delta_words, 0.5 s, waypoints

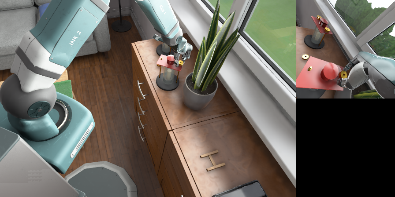R 173 646 693, 0 100 -1, 75 1 66, 16, tips 16 25 125, 15 67 126, 6 44 70. Base. Camera 810, 3 80 59, 100 -3 0

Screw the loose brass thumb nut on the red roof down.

R up 1 tipaway 0 close 15t486511499i514489499m500500500 B500500500
